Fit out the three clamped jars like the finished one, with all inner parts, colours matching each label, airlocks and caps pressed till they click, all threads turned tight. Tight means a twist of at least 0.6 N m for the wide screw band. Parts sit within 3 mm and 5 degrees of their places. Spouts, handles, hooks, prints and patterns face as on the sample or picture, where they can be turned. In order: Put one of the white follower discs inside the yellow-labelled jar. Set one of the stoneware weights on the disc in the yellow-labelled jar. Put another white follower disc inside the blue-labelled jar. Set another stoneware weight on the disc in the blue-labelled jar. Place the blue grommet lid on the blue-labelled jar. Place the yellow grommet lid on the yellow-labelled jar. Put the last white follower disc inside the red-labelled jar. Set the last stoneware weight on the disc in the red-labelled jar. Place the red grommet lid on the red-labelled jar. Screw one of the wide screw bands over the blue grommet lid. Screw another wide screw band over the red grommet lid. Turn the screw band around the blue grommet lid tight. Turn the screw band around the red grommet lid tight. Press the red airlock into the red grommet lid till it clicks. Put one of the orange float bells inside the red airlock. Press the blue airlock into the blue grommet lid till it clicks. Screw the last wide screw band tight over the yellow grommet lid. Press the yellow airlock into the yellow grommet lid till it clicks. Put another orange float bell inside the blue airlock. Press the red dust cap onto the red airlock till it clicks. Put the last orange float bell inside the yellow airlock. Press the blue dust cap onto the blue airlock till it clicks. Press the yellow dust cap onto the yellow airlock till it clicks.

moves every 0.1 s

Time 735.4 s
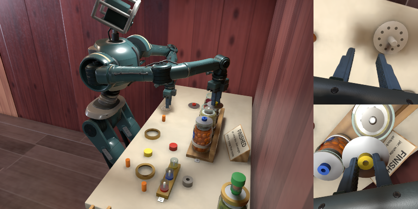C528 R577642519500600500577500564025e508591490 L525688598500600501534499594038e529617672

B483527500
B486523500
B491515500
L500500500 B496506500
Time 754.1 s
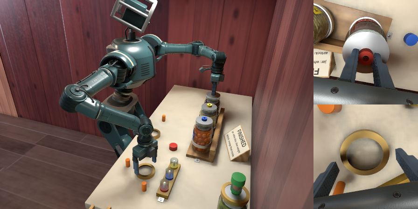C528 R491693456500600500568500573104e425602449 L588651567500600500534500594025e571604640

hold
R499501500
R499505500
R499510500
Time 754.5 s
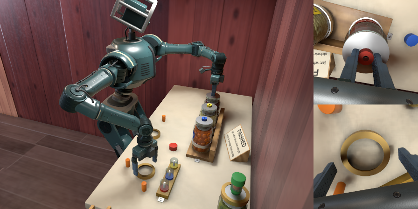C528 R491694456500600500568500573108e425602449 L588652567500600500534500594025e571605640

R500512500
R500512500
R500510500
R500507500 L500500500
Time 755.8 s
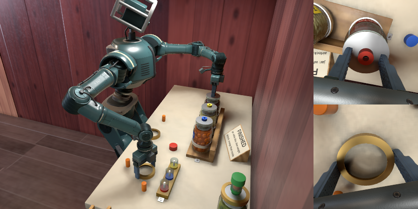C528 R491699457500600501568499573090e428603448 L588652567500600500533500594051e571605640

R500498500 L501486502500499500540
R500492500 L503484509500497500540
R502485501 L507487520500495500539
R508478504499496500500 L511493533500493500500
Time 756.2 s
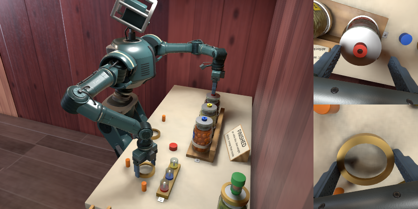C528 R491696456500600501569499573090e427603448 L589646571500600500529500596087e571603644

R515473509500493500500 L515498543501492500500
R524469513500491501500 L516504548500492500500
R531467517500491500500 L517509549500492500500
R535466519500490500500 L516520547500492500500e485505535
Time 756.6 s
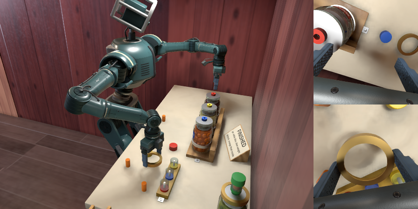C528 R500684462500600500559500580090e431603447 L596647591500600500518500598108e566604659

R536466520500490500500 L515529544501492500500e484506532
R537466520500491500500 L514536540500492500500
R536467520500491500500 L513540537500492500500
R536467519500491500500 L512541536500492500500
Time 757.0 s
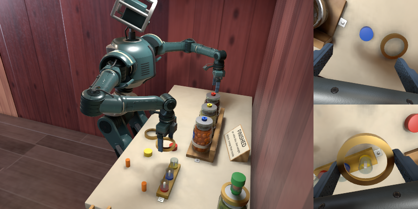C528 R516669470500600500548500588090e446603443 L601661608500600500506500600108e559608671

R536466520500491500500 L512540536500492500500
R536467520500491500500 L512540535500491500500
R537467520500491500500e545489503 L512541535501491499500e494506508
R539469521501491500500e546487506 L510538532501492499500e493506508
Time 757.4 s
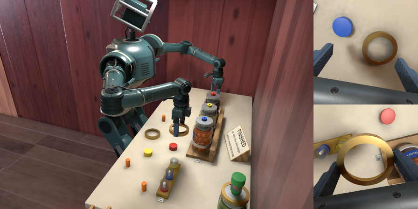C528 R531655479500600500535500594090e465600444 L606679624500600500493500600108e554612677

R540473521500491500500e546488509 L509532527500492500500e494510505
R542480523500491500500 L506526518500493500500e496509502
R544487524500491499500 L503520508500495500500e499507499
R542494522500491499500 L501511502e500503499
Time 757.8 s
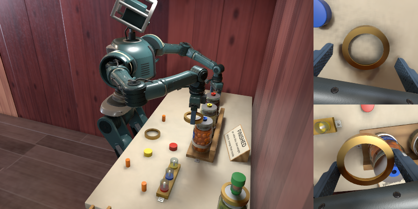C528 R549646489499600500522500597090e486596449 L609691632500600500483500599108e553615678

R537499520500491499500
R527502515500492500500
R518503510500494500500
R509502504500497499500
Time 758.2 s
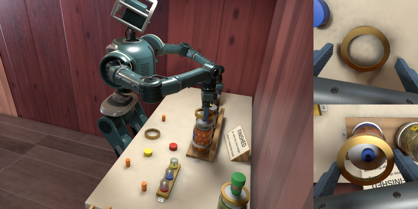C528 R561646496499600500511500599090e498596456 L609692632500600500483500598108e553615678

R503501501500499499500
hold
hold
R499505500 L500505500
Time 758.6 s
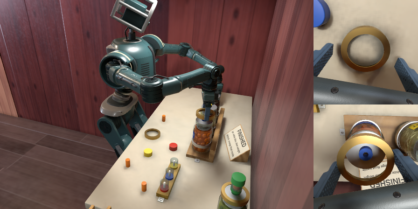C528 R562647497500600500510500599090e498596456 L609692632500600500483500598108e553615678

R499510500 L500510499
R499513500501500501500 L500512499
R500513501 L500511500
R500512500 L500510501
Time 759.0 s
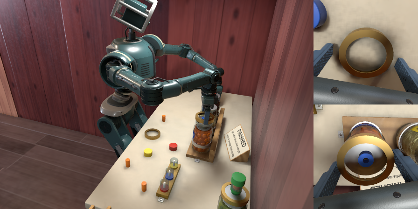C528 R562652497499600501510499599090e498599456 L609697632500600500483500598108e553617676

R500510500 L500507500
R500509500 L500504500
R500508500
hold
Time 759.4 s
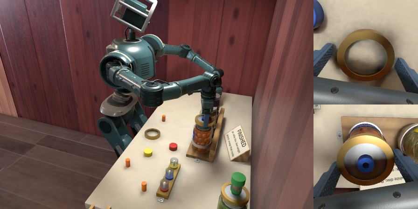C528 R562655497499600501510499599090e498600456 L609698632500600500483500598108e554618676

R500502500
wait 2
R500502500500516500500 L500500500500500499472
R500502500500533500500
R500503500500545500500 L500500500500500500500
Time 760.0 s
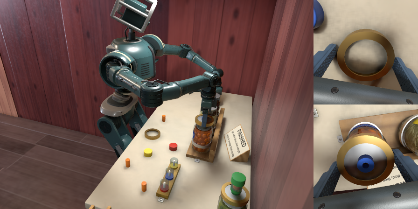C528 R562655497499600501532499595090e498601456 L609698632500600500483500598094e553618676

R501503500500550500500
R501503500501553500500e501498501
R501503500501554500500 L501499500
R501503500501555500500 L501493500500500500492
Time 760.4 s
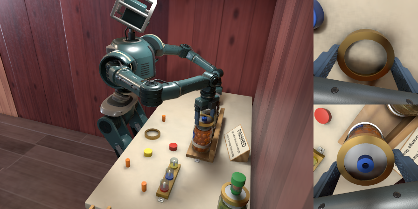C528 R561656497500600501588499547090e498600456 L609698632500600500483500598088e553618676

R501503500501555500500 L500484498500499500500
R501503500501555500500 L498476492500494500500
R501503500501554500500 L495470484500488500500
R502503500501554500500 L492465476500486501500
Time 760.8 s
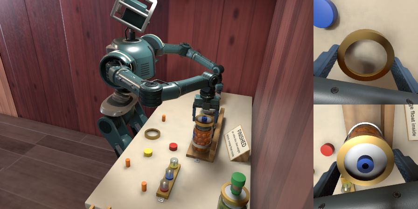C528 R561656497501600500596499471090e498600456 L608689628501600500474500597088e553615677

R502503500501555500500e501498501 L490462470500486501500e503496497
R502503500501554500500 L489461466500486500500e509489491
R502503500501554500500 L489462465500486500500e512486487
R502503500501554500500 L489462464500486501500
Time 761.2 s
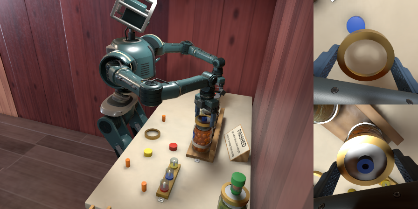C528 R561656497501600499547499412090e498599456 L603672615501600500455500589088e557611674

R502503500501555500500 L489462465500485501500
R502503500501555500500 L489462465500485500500
R502503500501555500500 L489462464500486500500
R502503499501554500500 L488465462500486500500
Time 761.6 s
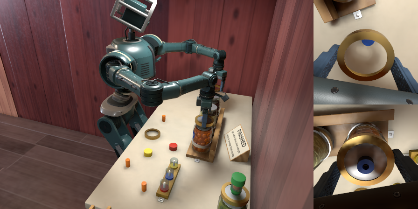C528 R561656497500600498470498405090e498600456 L598655600500600500437500577088e563607665

R502503499501554499500 L488469461500486500500
R502503499501555499500 L486477457500486501500e514489467
R502503499501555499500e500499500 L485484454500485500500e513490464
R502503499501555499500 L485492455500485500500e511494463
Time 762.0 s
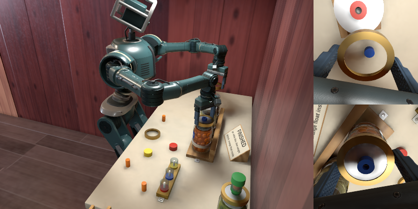C528 R561656497499600498411498454090e499600457 L593645581500600501422500562088e569603651

R502504499501554499500 L487498460499486500500
R501504499501554499500 L490501470499488500500
R501504499501554499500 L494502480500491500500
R501504499500549499500 L497502490500495500500
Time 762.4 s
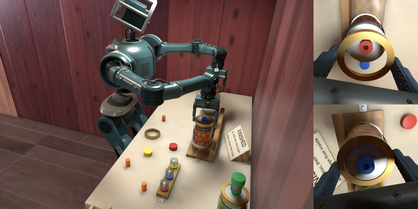C528 R561656497498600499404499529090e499600457 L588644568500600500412500547088e572603640

R501504499500540499500
R501503499500525499500
L501500500
hold
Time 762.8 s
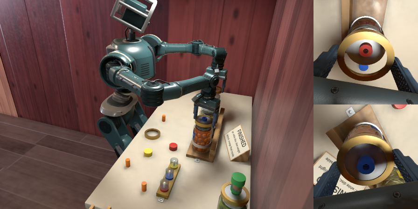C528 R561657497498600500422499563090e499600457 L588645567500600500411500546088e572603640

hold
L500505500
L500511500
L500514500
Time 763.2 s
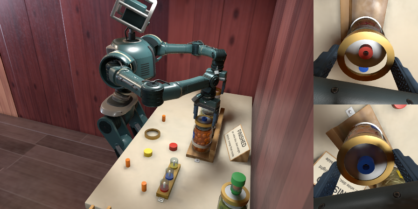C528 R561657497498600500422499563090e499600457 L588648567500600500411500546088e572604640

L500514500
L500513500
L500511500
L500509500
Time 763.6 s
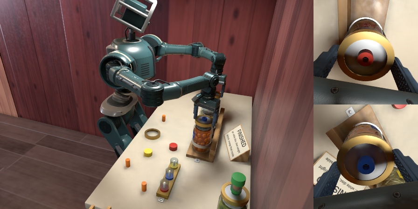C528 R561657497498600500422499563090e499600457 L588653567500600500411500546088e571606640

L500507500
L501504500
L500502500
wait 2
R501504499500501499510 L500502500500516500500
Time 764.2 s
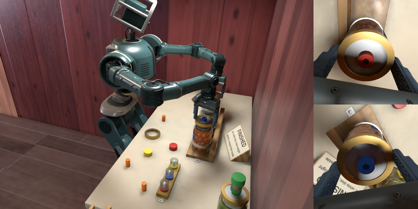C528 R561657497498600500422499563090e499600457 L588654567500600500411500546088e571607640

L500502500500533500500
L500503500500546500500e500498501
R500500500499497500500 L500503500500552500500
R500499500499484500500 L500503500500554500500
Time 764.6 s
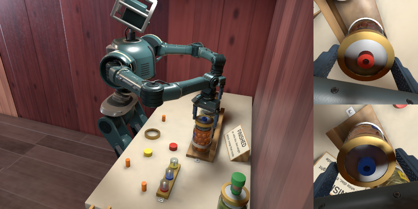C528 R562657497499600500422499562100e499601456 L588654567500600500452500588088e571607640

R501499500500470500500 L500503500500555500500
R500500499500459500500e499497500 L500503500500555500500e500499500
R500500499500452500500 L500503500500556500500
R500499500500449499500 L500503500500556500500
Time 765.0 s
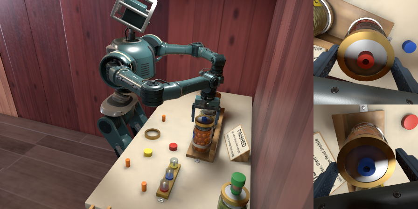C528 R562657496499600499401499511100e499600457 L588654567500600500530500595088e571606641

R501499500500449499500 L500503500500555500500e500497501
R501500500500448500500 L500503500500556500500
R501500500500448500500 L500503500500556500500
R500500500500448500500 L500503500500555500500
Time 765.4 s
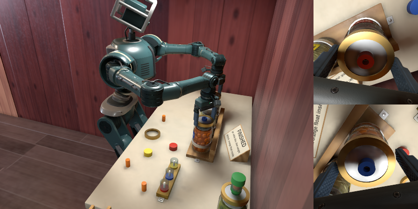C528 R562657497500600499420499440100e499600456 L588654567500600500589500545088e571605641

R500500500499448499500 L500503500500556500500
R500500500499448499500e499497500 L500503500500556500500e500497500
R501500500500449500500 L500503500500556500500
R501499500500455500500 L500503500500555500500
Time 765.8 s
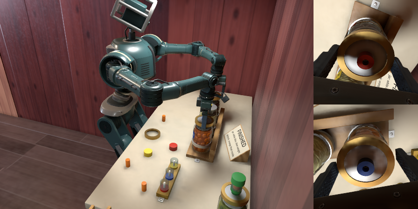C528 R562657496501600499484499401100e498600456 L588654567500600500594500467088e571605641

R500500500500463500500 L499503500500555500500
R500500500500477500500 L499503500500556500500
L499503500500556500500e500498501
L499503500500556500500
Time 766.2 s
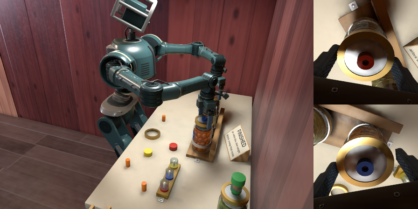C528 R562657497501600500520500402100e498600456 L588655567500600500542500409088e571605641

L499503500500555500500
L499504500500555500500
L499504500500556500500
L499504500500556500500e500499500
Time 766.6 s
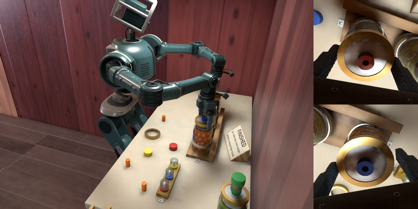C528 R562657497501600500519500402100e498600456 L588655567500600500465500406088e571605640

L499504500500555500500e500497501
L499504500500550500500
L500504500500541500500
L500504500500524500500
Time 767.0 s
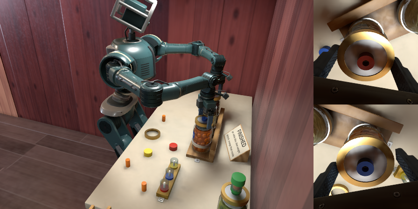C528 R562657497501600500519500402100e498601456 L588655567500600500412500452088e571604641

L500503500500510500500
hold
hold
R500500500500500500481 L500504500500499500511
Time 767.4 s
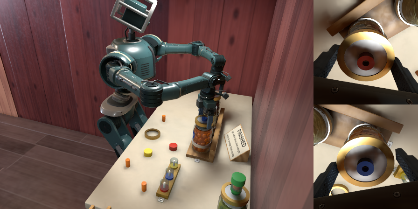C528 R562657497501600500519500402100e498600456 L588655567500600500409500459088e571604641

hold
L500502500
R500500499500502500500 L499499500500497500500
R500500499500515500500 L500499500500486500500
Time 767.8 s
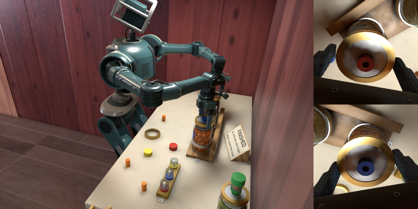C528 R562657497501600500518500402089e498601456 L588656567500600500410500457099e571605641

R500500499500530500500 L500500500500473500500
R500500499500541500500 L500500500500461500500
R500500499500548500500e501497501 L500500500500454500500e500498500
R500500500500551500500 L500499500500451500500
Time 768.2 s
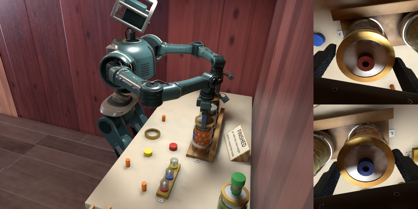C528 R562657497501600499464499407089e498600456 L588656567500600500443500418099e571605641

R500501500500551501500 L500499500500450500500
R500501500501550501500 L500500500500450500500
R500501500501548500500 L500500500500450500500
R500501500500538500500 L500500500500450500500e500500500
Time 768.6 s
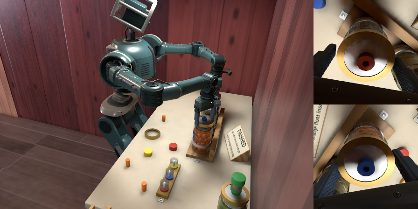C528 R562657496500600499411500454089e498600456 L588655567500600500513500401099e571605641

R501501500500526500500 L500500500500450500500
R501500500500515500500 L501499500500450500500
R501500500 L501500500500452501500e500500500
L500500500500456501500
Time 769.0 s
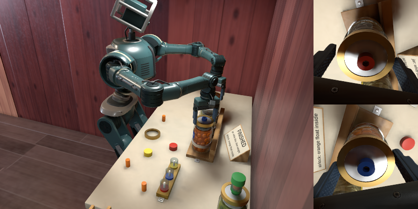C528 R561657496500600499404499473090e499600456 L588655567500600500576500435099e571605641

L500500500500463500500
L500500500500479500500
L500500500500493500500
hold
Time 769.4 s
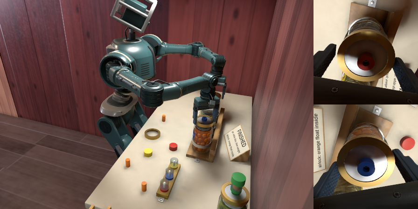C528 R561657496500600499404499473090e499600456 L588655567500600500593500465099e571606641

hold
R501500500500504500513 L500500500500501500481
hold
L500500500500501500500
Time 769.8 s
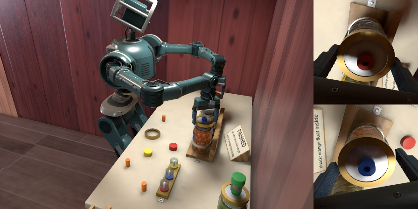C528 R562657496500600499403499475103e499600456 L588655567500600500593500464088e571606641

R500499501 L500500500500503500500
R499492500 L500500500500514500500
R499485500 L500500500500526500500
R498480497 L500500500500538500500e500497501
